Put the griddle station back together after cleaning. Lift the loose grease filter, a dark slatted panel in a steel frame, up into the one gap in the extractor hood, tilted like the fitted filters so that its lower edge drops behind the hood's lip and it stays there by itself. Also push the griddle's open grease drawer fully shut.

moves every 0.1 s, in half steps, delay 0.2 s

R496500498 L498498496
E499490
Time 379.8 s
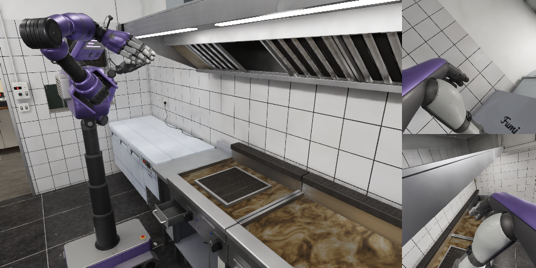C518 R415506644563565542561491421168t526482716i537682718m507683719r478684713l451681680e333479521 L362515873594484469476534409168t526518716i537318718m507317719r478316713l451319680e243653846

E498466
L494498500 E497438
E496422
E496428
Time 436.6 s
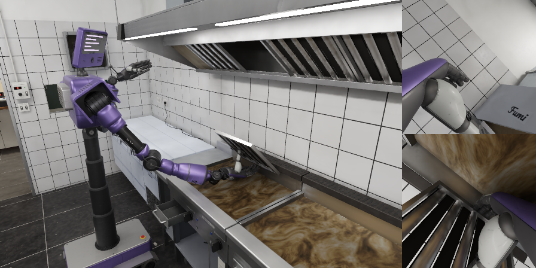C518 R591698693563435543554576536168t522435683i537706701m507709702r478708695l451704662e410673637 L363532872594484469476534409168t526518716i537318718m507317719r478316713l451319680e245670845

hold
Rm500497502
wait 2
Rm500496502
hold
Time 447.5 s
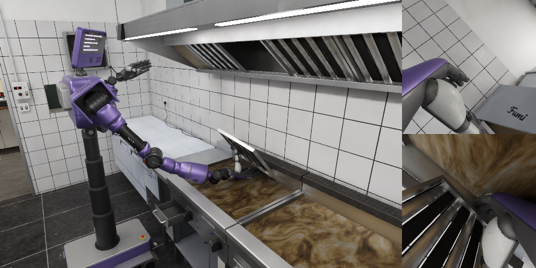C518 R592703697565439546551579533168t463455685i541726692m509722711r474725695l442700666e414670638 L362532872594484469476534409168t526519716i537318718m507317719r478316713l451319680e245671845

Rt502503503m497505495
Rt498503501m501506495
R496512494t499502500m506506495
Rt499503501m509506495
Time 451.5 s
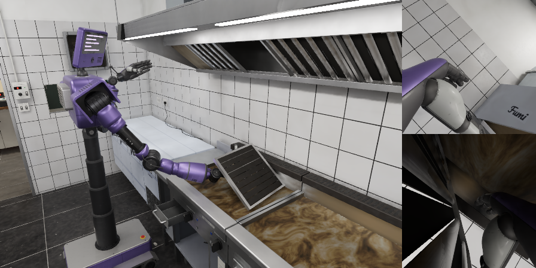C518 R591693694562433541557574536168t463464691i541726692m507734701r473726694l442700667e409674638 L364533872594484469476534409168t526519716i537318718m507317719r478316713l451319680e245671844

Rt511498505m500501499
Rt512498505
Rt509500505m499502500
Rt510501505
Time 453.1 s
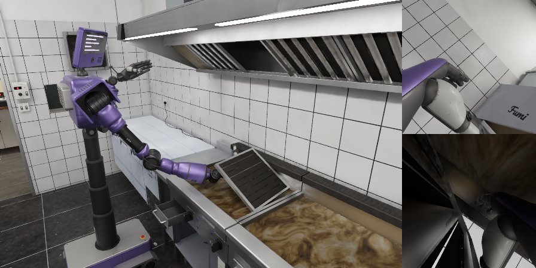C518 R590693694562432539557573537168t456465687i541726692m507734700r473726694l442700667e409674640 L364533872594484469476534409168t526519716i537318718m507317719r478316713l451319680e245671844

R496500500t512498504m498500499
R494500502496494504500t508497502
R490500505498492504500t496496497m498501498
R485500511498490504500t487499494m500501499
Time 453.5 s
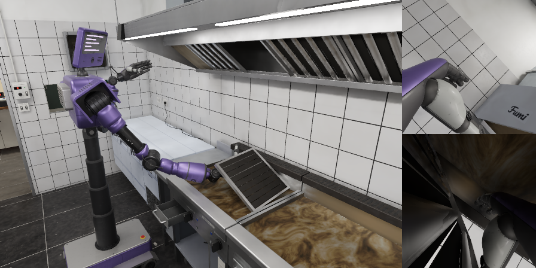C518 R590693694563433539557574536168t473464695i541726692m507734702r473726694l442700667e408674640 L364533872594484469476534409168t526519716i537318718m507317719r478316713l451319680e245671844

R479498518498488504500t487499492m501500500
R478496522496486502500t486503493
R476494526494484504500t493504498
R474494526496486504500t505502504
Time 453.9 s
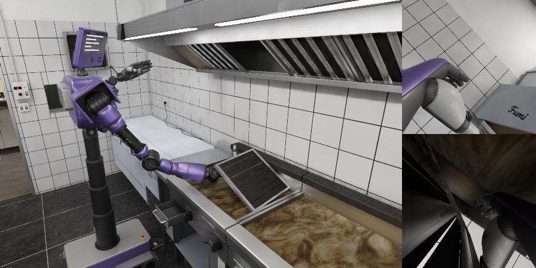C518 R588693696561431539556573540168t462463689i541726692m506734700r473726694l442700667e407675640 L364533872594484469476534409168t526519716i537318718m507317719r478316713l451319680e245671844

R472498530494484504500t508499504i501500501m501500501
R476496530492484505500t508494502i501495505m501498504
R478492528490486505500t505493499i500496504
R476492530490486505500t503494498i500497503m500499502
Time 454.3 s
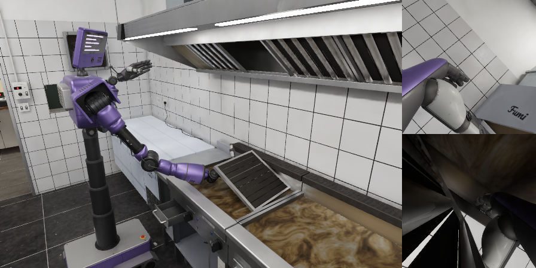C518 R582692701557429540554570546168t460465690i541726692m507734701r473726694l442700667e405676640 L364533872594484469476534409168t526519716i537318718m507317719r478316713l451319680e245671844

R475492532488484505500t500496497m499499502
R475490532490484505500t499500499i500501500m499498503
R476492530490486505500t498500499i500502499m499497504
R476492530490486505500i500502499m499499503
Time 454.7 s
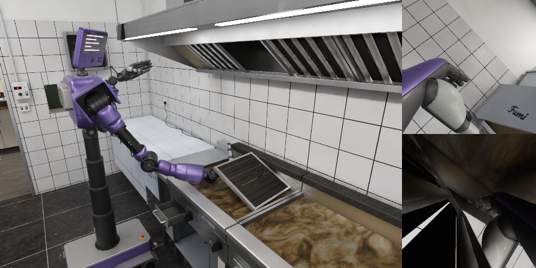C518 R577691707554427543551568553168t465458688i541723696m507733704r473726694l442700667e403677639 L364533872594484469476534409168t526519716i537318718m507317719r478316713l451319680e245671844

R476492528492488505500t500499500i500502499m499502500
R478490526495488508500m500503497
R480492526499488512500t502500501m500505494
R482490522501488516500t500501500
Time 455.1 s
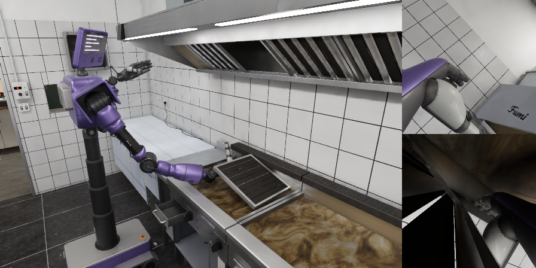C518 R572690713552426544546567558168t464459689i542726694m506734706r473726694l442700667e402678638 L364533872594484469476534409168t526519716i537318718m507317719r478316713l451319680e245671844

R482492522503490516500t500502501m501500499
R484492519503490516500t499501500m501497503
R484494519501490518500t499498499i500499501
R485494517500490520500t499497498
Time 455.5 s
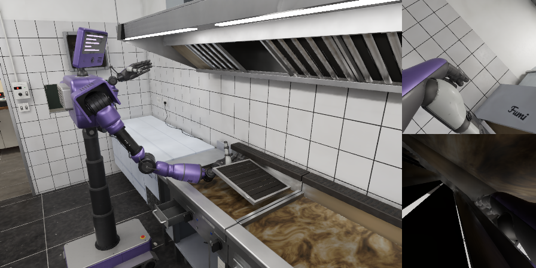C518 R569689716555426538538563568168t464461690i542726694m507737702r473726694l442700667e399680639 L364533872594484469476534409168t526519716i537318718m507317719r478316713l451319680e245671844

R489494513502492520500m500499501
R493496511504496520500t499497498
R499502510502498522500e510494501
R502506506500500522500e512494499
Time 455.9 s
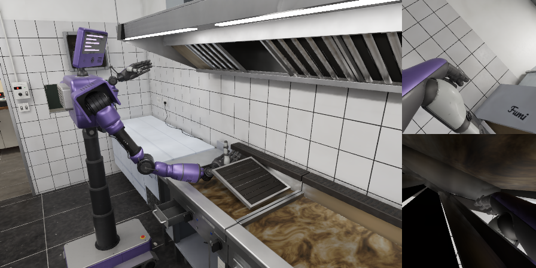C518 R567689718560427534528558576168t463460689i542725695m507735704r473726694l442700667e397681638 L364533871594484469476534409168t526519716i537318718m507317719r478316713l451319680e245671844

R506506500500502522500 L494498498500500500500
R508508499502502524500
R508508499504502526500
R508508501504500526500
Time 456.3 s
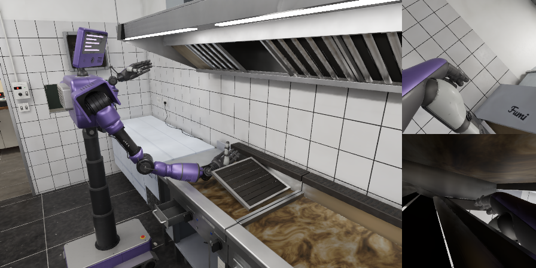C518 R568691718567431528522554581168t463463691i541725695m507735705r473726694l442700667e396681640 L364533872594484469476534409168t526519716i537318718m507317719r478316713l451319680e245671844

R508510501504500524500
R510510497504500524500
R510510497504500522500
R512510497502500522500
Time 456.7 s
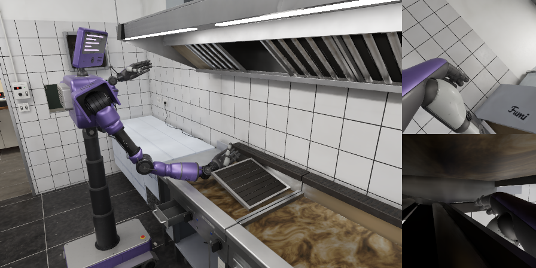C518 R571694717576438521516549586168t463463691i542725695m507735705r473726694l442700667e395682640 L364533872594485469476534409168t526519716i537318718m507317719r478316713l451319680e245671844

R510512497502500520500
R512512495502500520500
R512512495502498520500
R514510495502498522500
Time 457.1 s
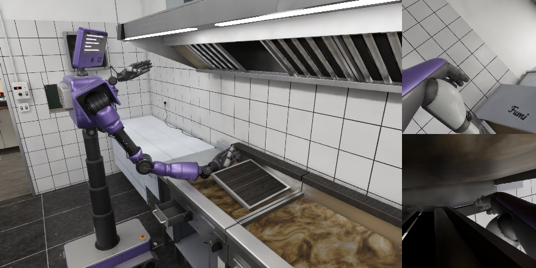C518 R574698715583446514513543589168t463463691i542725695m507735705r473726694l442700667e394682641 L364533872594485469476534409168t526519716i537318718m507317719r478316713l451319680e245671844

R514512495502498520500
R512510497499496518500
R510506497499496516500
R510500501m502500501
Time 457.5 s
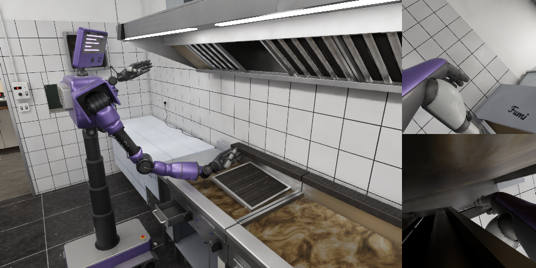C518 R577702714588454509511538592168t463463691i542725695m506735704r473726694l442700667e395681641 L364533872594485469476534409168t526519716i537318718m507317719r478316713l451319680e245671844

R506498504493496509500m503500502
Rm505500502
R508494501490498505500m505501500
R508494501m505503497
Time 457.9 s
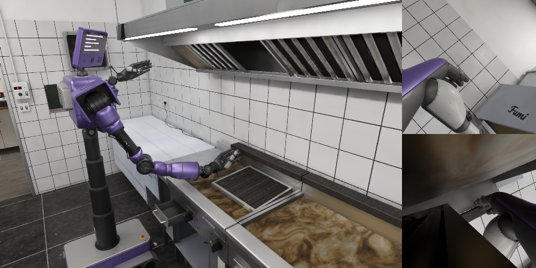C518 R578705713591459507508534594168t463463691i542725695m506734706r473726694l442700667e396681639 L363533872594485469476534409168t526519716i537318718m507317719r478316713l451319680e245671844

Rm505505495
Rm505506494
R504494504m503506495
R501496508m502506496
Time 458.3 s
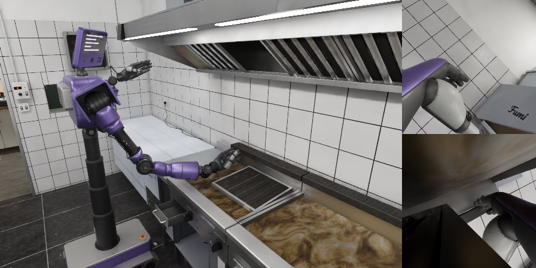C518 R578705713591460507507534594168t463463691i542725695m508734705r473726694l442700667e395682639 L363533872594485469476534409168t526519716i537318718m507317719r478316713l451319680e245671844

R495496514m500504499
R491494519m497499503
R486492523m495495505
R484492525m493492506
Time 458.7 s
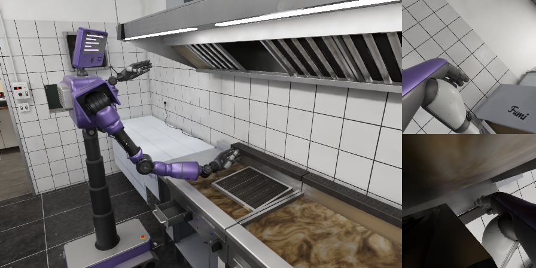C518 R577705714591460507508535593168t463463691i542725695m510738702r473726694l442700667e394682640 L364533872594485469476534409168t526519716i537318718m507317719r478316713l451319680e245671844

R484494525m493491505
R482496526m498497501
R480498526m503503497
R480498524m505506496
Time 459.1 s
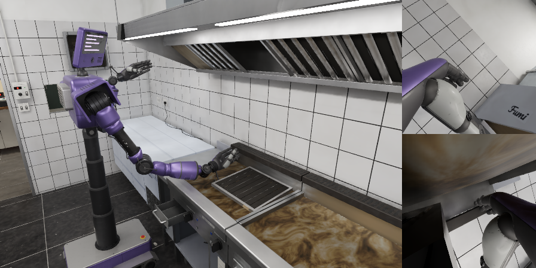C518 R575704718590458510507535593168t463463691i542725695m503730708r473726694l442700667e394682641 L364533872594485469476534409168t526519716i537318718m507317719r478316713l451319680e245671844

R480498524
R480494524
R477496518
R473494514494498500500
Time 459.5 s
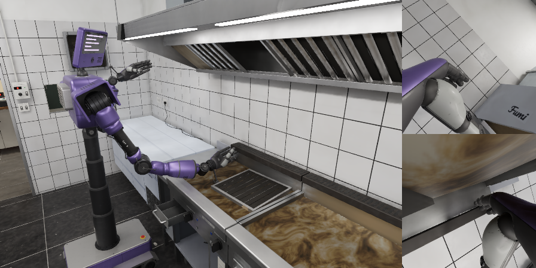C518 R571704723591459509507537593168t463463691i542725695m506734705r473726694l442700667e390684642 L363533872594484469476534409168t526519716i537318718m507317719r478316713l451319680e245671844

R469484511492496497500
R462472505487496493500
R458466499485496491500
R455460496483494489500
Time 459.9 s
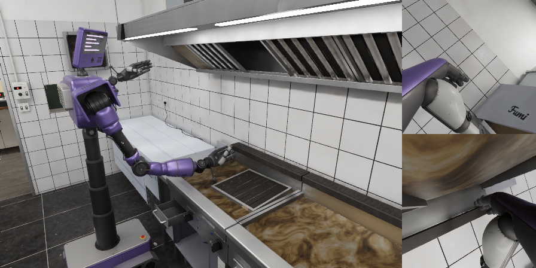C518 R566703727591461511507541591168t463463691i542725695m507734705r473726694l442700667e386686639 L364533872594484469476534409168t526519716i537318718m507317719r478316713l451319680e245671844

R457458489481492487500
R460460481479492488500e524492430
R468464473481490487500e532484425
R473464466481490485500
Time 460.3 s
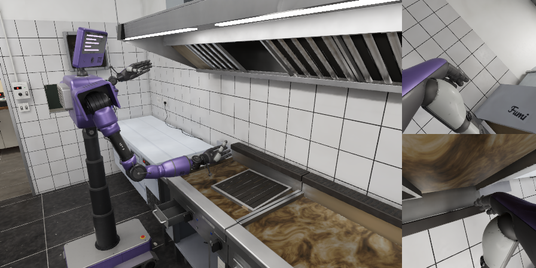C518 R556695728589458518507552585168t463463690i542725695m507735705r473726694l442700667e384688622 L363533872594484469476534409168t526519716i537318718m507317719r478316713l451319680e245671844

R479466462481490486500
R481466463481488485500
R481468461481488487500
R479466462479490488500
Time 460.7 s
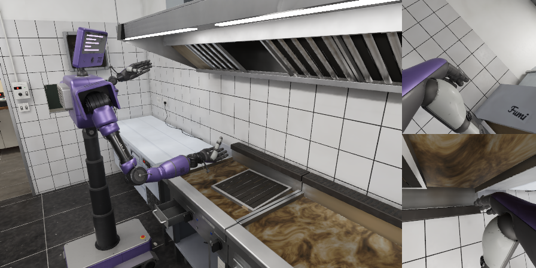C518 R548689724585455529508564576168t463463690i542725695m507735705r473726694l442700667e391683596 L364533872594484469476534409168t526519716i537318718m507317719r478316713l451319680e245671844

R479464460479490486500e557436431
R481464457477488486500e545440440
R479464458477488486500e542440446
R479462462481490487500
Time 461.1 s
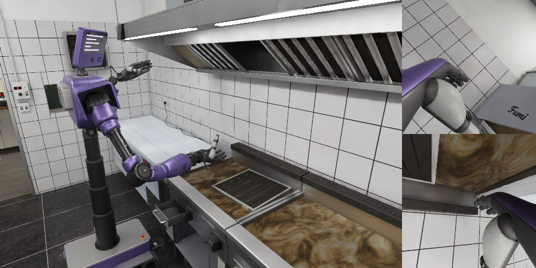C518 R542684717579454541508574566168t463463690i542725695m507734705r473726694l442700667e404667572 L364533872594484469476534409168t526519716i537318718m507317719r478316713l451319680e245671844

R486472471485492489500
R492480481491494493500
R499488490
R502492496500500496500
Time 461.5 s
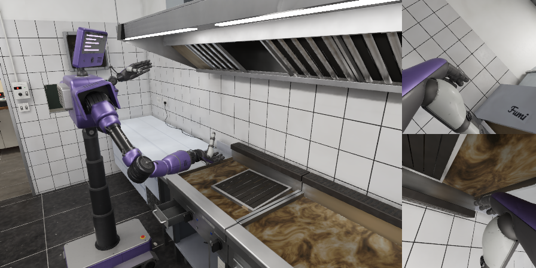C518 R537679710572457553510583554168t463463690i542725695m507735705r473726694l442700667e412650556 L363533872594484469476534409168t526519716i537318718m507317719r478316713l451319680e245671844

hold
hold
hold
hold
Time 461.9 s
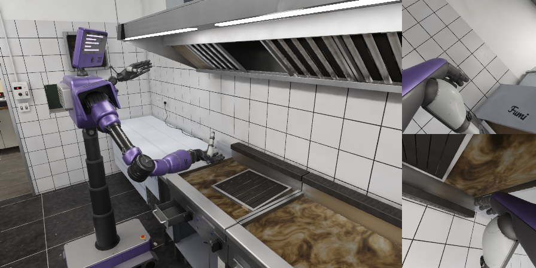C518 R537678709571456555511584553168t463463690i542725695m507735705r473727694l442700667e412649555 L364533872594485469476534409168t526519716i537318718m507317719r478316713l451319680e245671844

Rt510500504i501502499
Rt566525527i502509493m500506496r500502499
Rt625571526i503514488m501518488r499509493l497504496
Rt645619493i504519481m501522484r497517486l494506494
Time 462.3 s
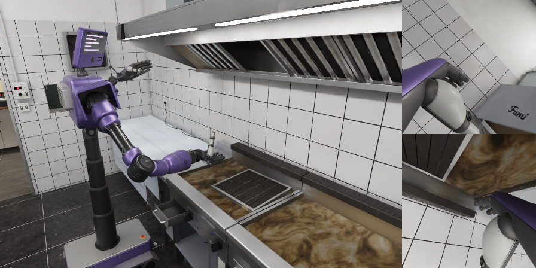C518 R537678709571456555511584553168t465461691i542726695m507735705r473727694l442700667e412649555 L364533872594485469476534409168t526519716i537318718m507317719r478316713l451319680e245671844

Rt602648442i503514485m501522482r497517485l491511489
Rt519646417i502510489m500513488r497515486l491513485
Rt468602438i501507492m500509491r498510490l494509489
Ri501507492m500505495r499507494l497505494
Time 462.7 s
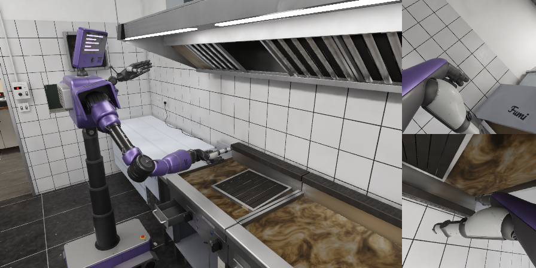C518 R537678709571456555511584553144t631579693i546742681m508758688r471743681l437703663e412649555 L364533872594485469476534409168t526519716i537318718m507317719r478316713l451319680e245671844

Rt481514494i501506493r500503497l498505494
Rt493504499i501506493
R500494498t500500501l499504495
R504486498502498498500t501500499i500505494l499504495
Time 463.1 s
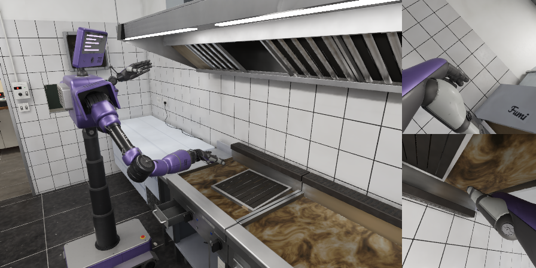C518 R537678709571456555511584553050t600680631i546745677m508768679r469754671l431712654e412649555 L364533872594485469476534409168t526519716i537318718m507317719r478316713l451319680e245671844

R508476495504496498500t502500499i500505494l499504495
R510472495504494498500t500501499l499503496
R515462493502494496500t498501500i501504494
R517456491502492494500t497501500i501504495
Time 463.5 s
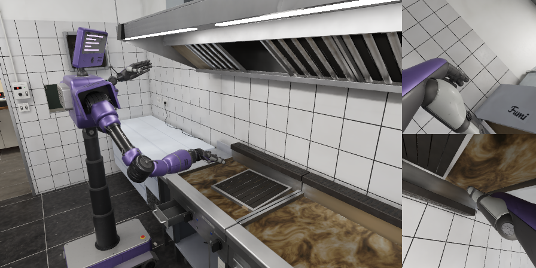C518 R538675709570455556511583554052t600681631i546750672m508768679r469753670l430717647e411650555 L364533872594485469476534409168t526519716i537318718m507317719r478316713l451319680e245671844

R521452486504492494500
R520450480504490494500t500500499i500504495
R524448472502492494500t500500499e502520528
R525452466500492494500t500501500e500522528
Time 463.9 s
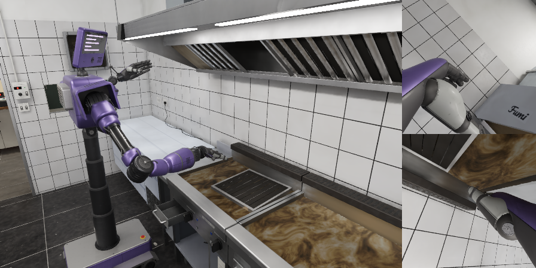C518 R541667708565452559509582557053t597682630i547754667m508768679r469753670l430718645e410650555 L364533872594485469476534409168t526519716i537318718m507317719r478316713l451319680e245671844

R527454458498492494500e497528532
R528458450496492494500e493534535
R529464439496494494500e493536535
R528474429494496496500t501499500e491540537
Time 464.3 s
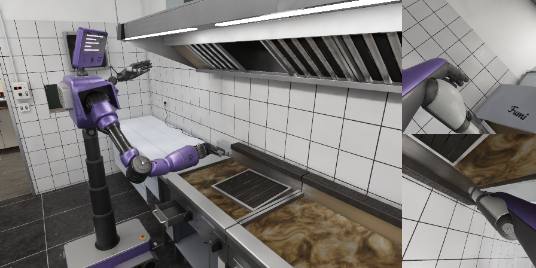C518 R547655701558452566506583556053t598682630i547755665m508768679r469753670l430718645e408650553 L364533872594485469476534409168t526519716i537318718m507317719r478316713l451319680e245671844

R528480420494496498500e489542539
R527488410492498501500t499500500e489538539
R524498400492502503500t499500500e489538539
R521504392490504505500e489538537
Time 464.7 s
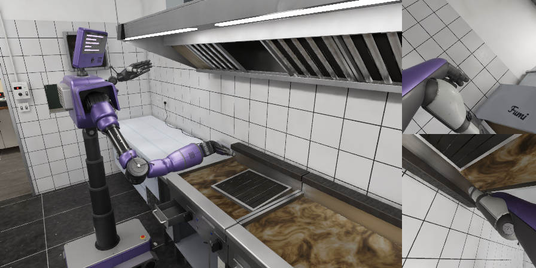C518 R553651686554458573501587549054t598682630i547755665m508768679r469753670l430718645e405652552 L364533872594484469476534409168t526519716i537318718m507317719r478316713l451319680e245671844

R519516386491506507500e491536537
R517520382491508509500e493534535
R510526381491508511500e495532533
R502532379493510513500e494528531
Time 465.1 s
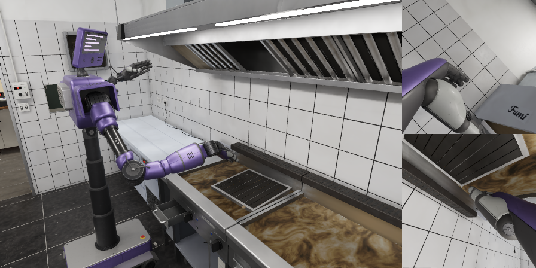C518 R557654663557471577494592539054t597682630i547755665m508768679r469753670l430718645e401655551 L364533872594484469476534409168t526519716i537318718m507317719r478316713l451319680e245671844

R498532382493510513500e496524528
R495534386493510515500e498522526
R489536393493512515500e500520524
R486532403495512514500e500516522
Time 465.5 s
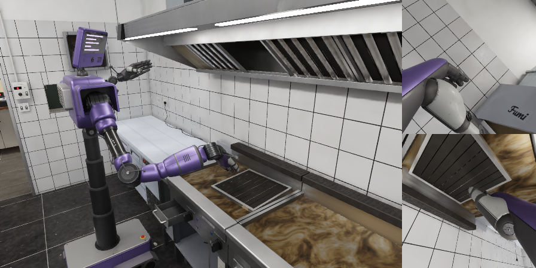C518 R558661638562486577484594530054t597682630i547755665m508768679r469753670l430718645e397658551 L364533872594484469476534409168t526519716i537318718m507317719r478316713l451319680e245671844

R485528413495510512500e504512520
R484526425495510512500e508510519
R485524437497508510500e509508517
R488518451499508508500e511504515
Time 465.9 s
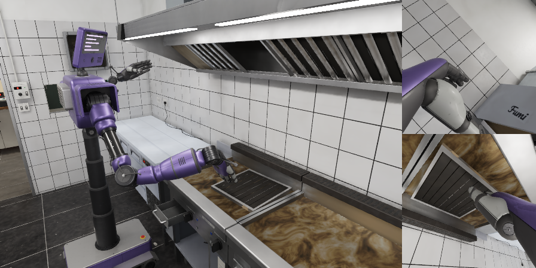C518 R555669617568498574475593526054t597682630i547755665m508768679r469753670l430718645e394660551 L363533872594485469476534409168t526519716i537318718m507317719r478316713l451319680e245671844

R489512467498506504500e513502515
R493506483498504502500e515502515
R496502494
hold
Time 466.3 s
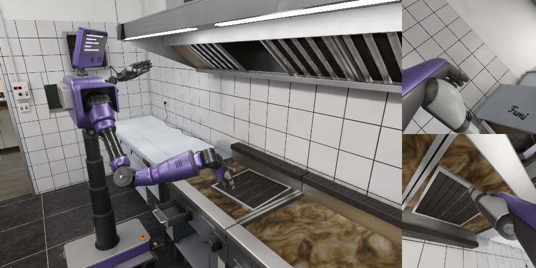C518 R553672608570503571471592525054t597682630i547755665m508768679r469753670l430718645e392661551 L364533872594485469476534409168t526519716i537318718m507317719r478316713l451319680e245671844

hold
hold
hold
hold
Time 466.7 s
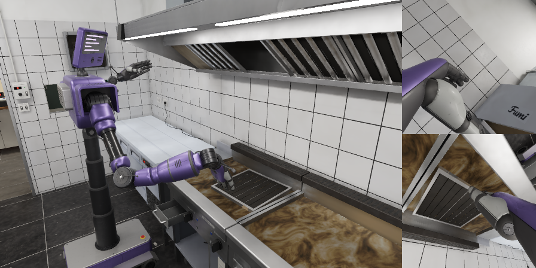C518 R553673607571504571470592525054t597682630i547755665m508768679r469753670l430718645e392662552 L364533872594485469476534409168t526519716i537318718m507317719r478316713l451319680e245671844

hold
R496500500
hold
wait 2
R502506502500500502500
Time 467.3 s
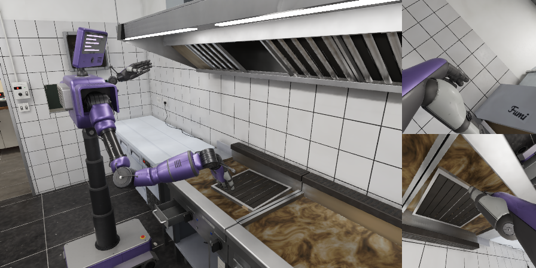C518 R553673607571504571471592525054t597682630i547755665m508768679r469753670l430718645e392662552 L364533872594485469476534409168t526519716i537318718m507317719r478316713l451319680e245671844

R508518505496500504500
R517538511493500511500
R525554514491500515500
R531566516489500517500e573472532
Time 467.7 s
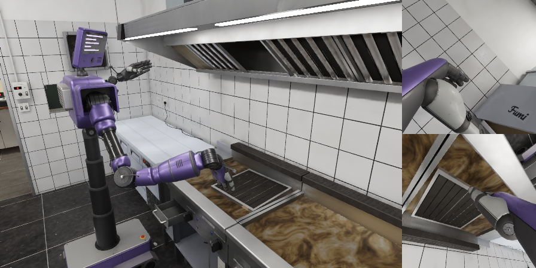C518 R555676608571506571468592524054t597682630i547755665m508768679r469753670l430718645e393661552 L363533872594485470476534409168t526519716i537318718m507317719r478316713l451319680e245671844

R532570518487502517500e575474540
R527564516489502513500e567478541
R521552514491502511500e557482540
R515538513
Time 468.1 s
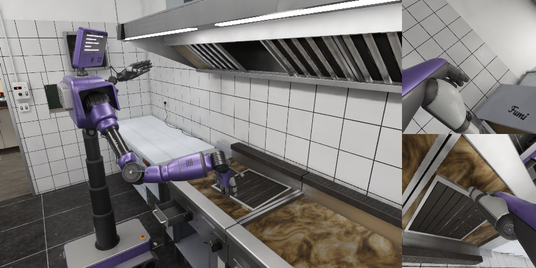C518 R562692612568519570458589517054t597682630i547755665m508768679r469753670l430718645e403657555 L364533872594485470476534409168t526519716i537318718m507317719r478316713l451319680e245671844

R513524513496504502500 L496496498
R511512517500504500500
R506506522500504500500
R504500526i501499501
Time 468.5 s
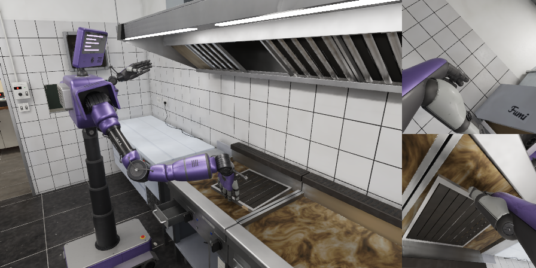C518 R566700615568522570455588515054t597682630i547755665m508769677r469753670l430718645e409656560 L364533872594485470476534409168t526519716i537318718m507317719r478316713l451319680e245671844

R502500530502504496500i501500500m499498503
R498500530506504496500i500499500
R496502530508506495500i500498502m498496505
R496502528m498495506
